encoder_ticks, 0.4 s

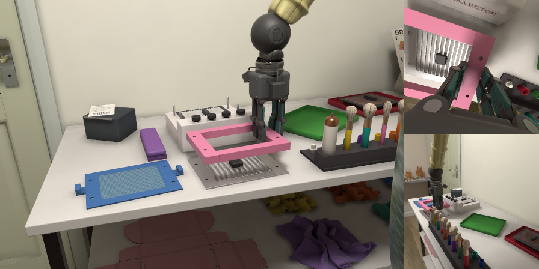R joints 141 10 36 125 -53 -37 83, 550 -12 79, 0 0 -100, -22 -98 0, 31. Torso joints 531. Base. Camera -53 512 387, 81 -46 -37, -50 -86 -4
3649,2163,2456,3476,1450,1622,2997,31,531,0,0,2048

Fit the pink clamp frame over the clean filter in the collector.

3660,2223,2484,3410,1496,1516,2914,23,531,0,0,2048
